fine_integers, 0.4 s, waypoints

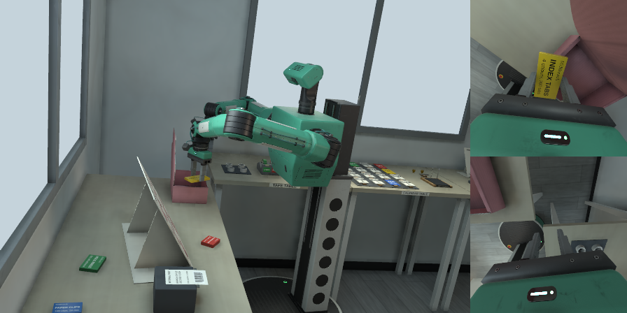R 367 -392 146, -1 0 -100, 0 -100 0, 36. L 499 -36 124, 0 0 -100, 43 -90 0, 50. Base. Camera 941 1789 737, -30 -92 -26, -95 28 12
36695,-39151,14624,-31385,13,114,3571,49930,-3561,12402,-30629,-6922,-5,5047,0,0,0

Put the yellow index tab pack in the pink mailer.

36714,-39136,14603,-31376,14,115,3571,49641,-17515,13323,-31459,725,38,4591,-1,-12,0
